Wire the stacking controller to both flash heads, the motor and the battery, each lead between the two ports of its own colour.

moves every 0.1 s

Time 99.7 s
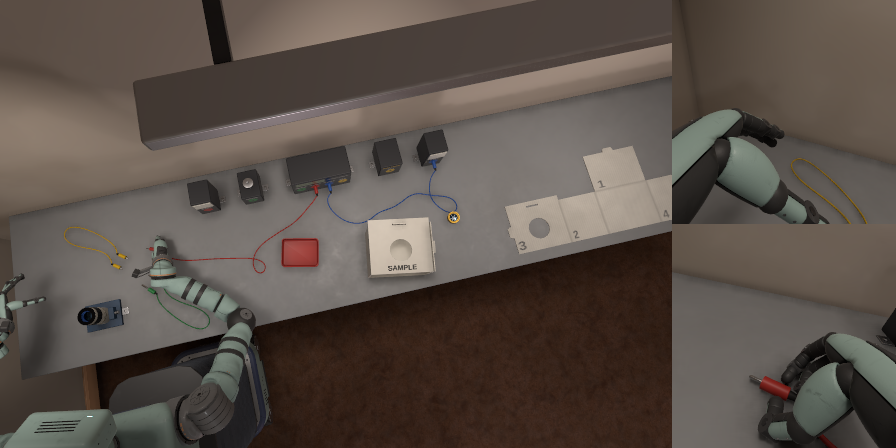C579 R340877300447585506511500599009t514524591i515553591m505537562e425850236 L272823264552562559575500434080t513510603i518411604m503411605e228813161

Rt500502500i500495500
R501499500t500502500i500495500
Rt500503500i500495500
Rt500503500i500495500
Rt500499500i500499500
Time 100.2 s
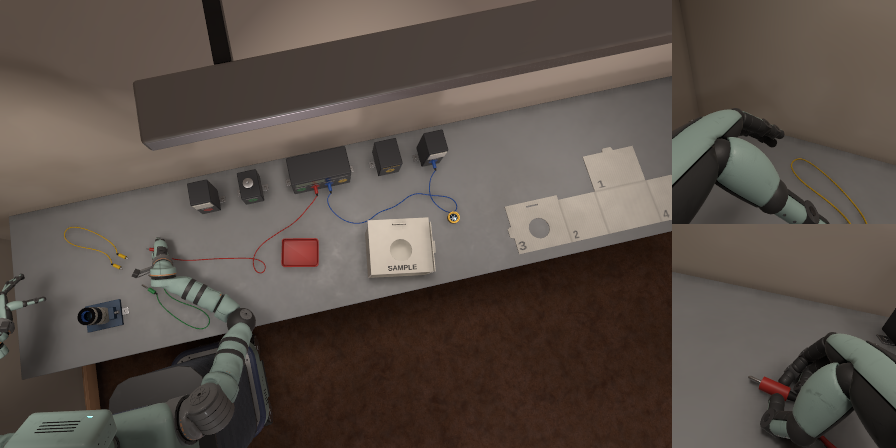C579 R340877300447585506511500599003t515526591i515548592m505537562e425850236 L272823264552562559575500434080t513510603i518411604m503411605e228813161

R501498499t500504498i501496497m500500499
R501494499t501513493i503488491m500500497
R501488499500501500500t503522486i505481484e500495505
R501482499500504500500t503518489i504485489m500500497
R500477499500506500500t502515493i503486492m500500497
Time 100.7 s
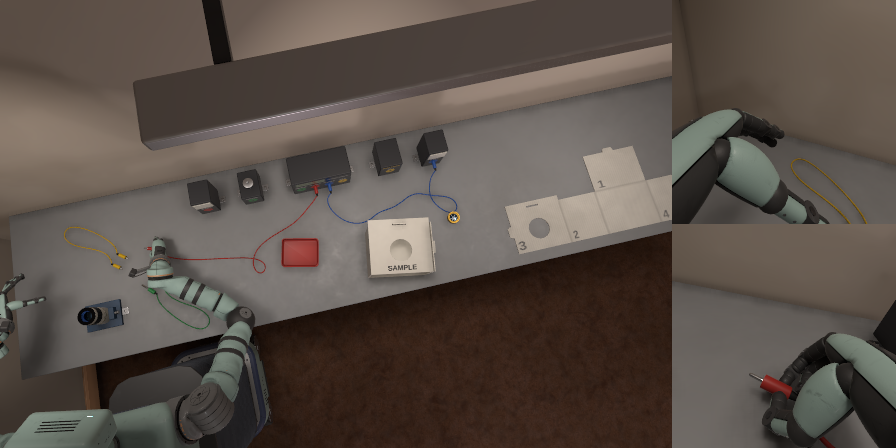C579 R340873300447585507513500599001t515528589i516547590m505537559e425849238 L272823264552562559575500434080t513510603i518411604m503411605e228813161

R501474499500510500500t502512495i503488494
R505474499500514500500i502488494m500500497
R511478499500516499500t502514493i503487492
R516484501500517499500t502517490i503485489m500500498
R522489502499518499500t503519488i504482487m500500498e493504496
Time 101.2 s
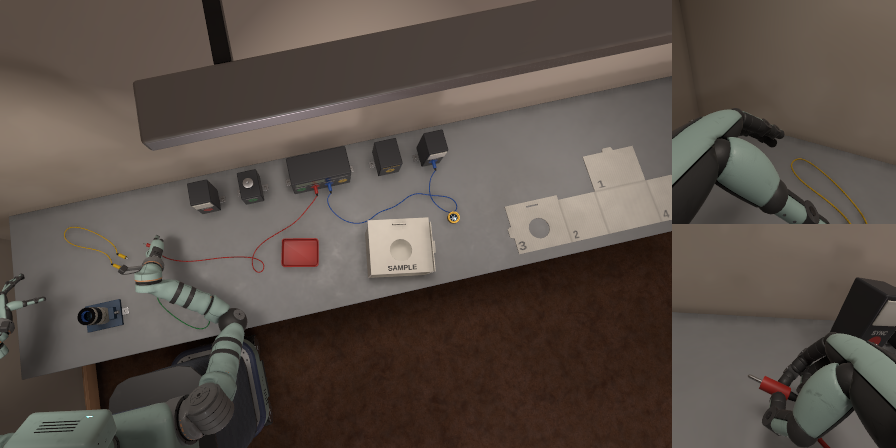C579 R346861301452585521541501591001t514528590i516546591m505537555e418851236 L272823264552562559575500434080t513510603i518411604m503411605e228813161

R528493503499518499500t504522486i505480485m500500498
R531495503499517498500t504524483i505479482
R531496503499517498500t504526481i506477480m500501498
R531496504499518499500
R531496504499518499500
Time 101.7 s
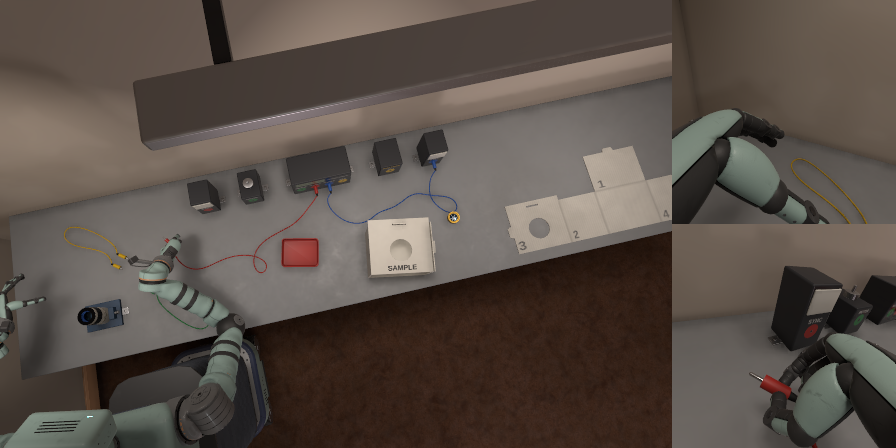C579 R361858303462586533567501575001t514529590i516546591m505538553e416855232 L272823264552562559575500434080t513510603i518411604m503411605e228813161

R531496503498518498500e493503496
R531497503498518498500
R531497504499518498500
R531496504499518498500
R531496504499518498500
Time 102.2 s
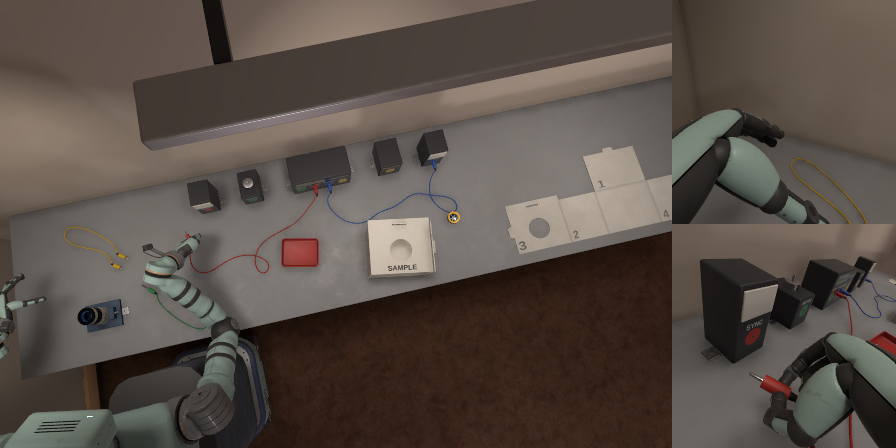C579 R378857306477588541588501548001t514529590i516547592m505538552e411857230 L272823264552562559575500434080t513510603i518411604m503411605e228813161

R531497504499517498500e494498501
R529497504499516499500e495497503
R526496503499515499500t505523483i506478481e494496503
R520497502499512499500i506478480
R514497501499508499500
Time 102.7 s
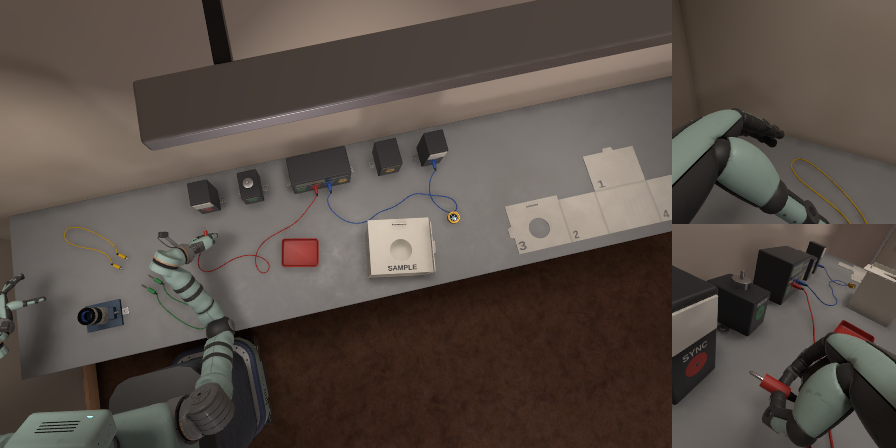C579 R393856308491590543598500520001t516529590i516546591m505538552e408855230 L272823264552562559575500434080t513510603i518411604m503411605e228813161

R508498500500504499500t503520487i505481485m500500499
R503499500t502516490i504484488m500501498
Rt501512493i503487491
Rt501511494i503488492m500501500
Rm500499501
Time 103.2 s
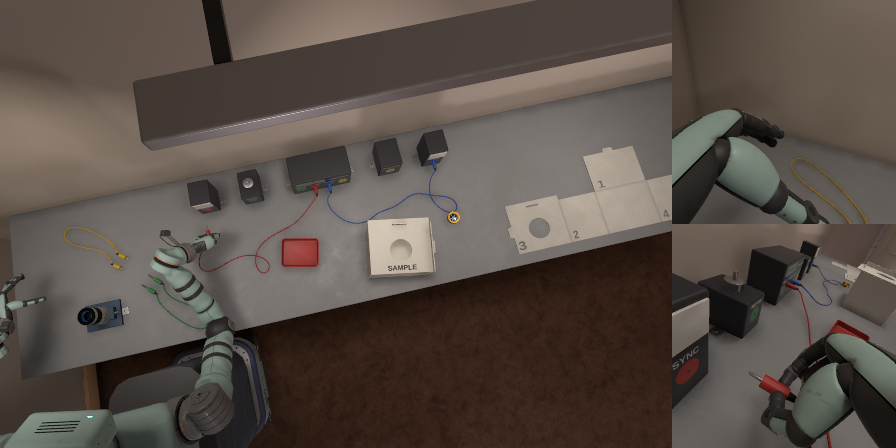C579 R394855309493590544598499518002t516528590i516546591m505539551e407855230 L272823264552562559575500434080t513510603i518411604m503411605e228813161

R500502503499500500500
R500506508
R499510513498499500500
R498513516497498500500
R498515519497498499500t501516492i503486491m500500501
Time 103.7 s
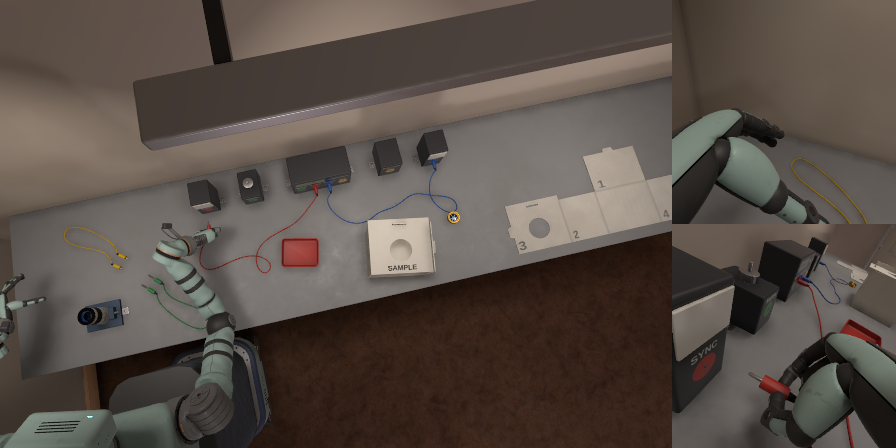C579 R393861314493591540598499519002t516527590i516546591m505538552e409852234 L272823264552562559575500434080t513510603i518411604m503411605e228813161

R497515520498498500500t502518490i504484489
R498512517498498500500t502521488i504482486e506487515
R499508514t503523485i505480483e505487513
R500503511t504525483i506478481
R500500507t504525482i506477479
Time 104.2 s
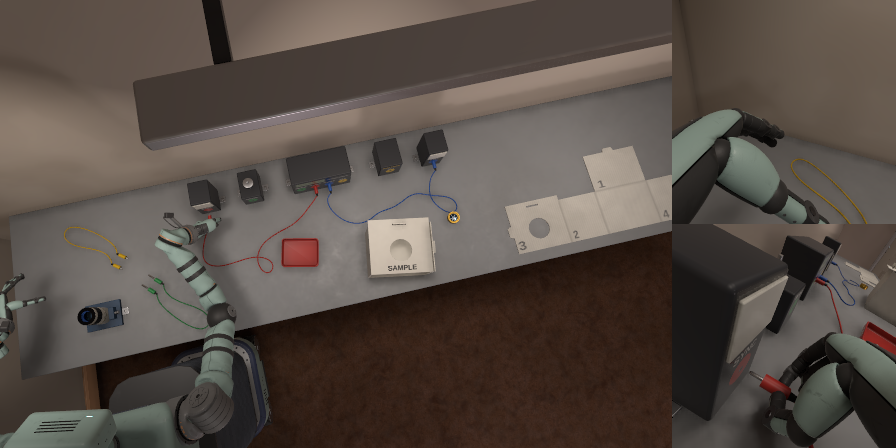C579 R392867324493593537598499521001t515528590i516546591m505538553e410846241 L272823264552562559575500434080t513510603i518411604m503411605e228813161

Rt504524483i506478481
Rt503520487i505481485m500501499
Rt502516491i504484489m500501498
Rt501512494i503487492
Ri503488492
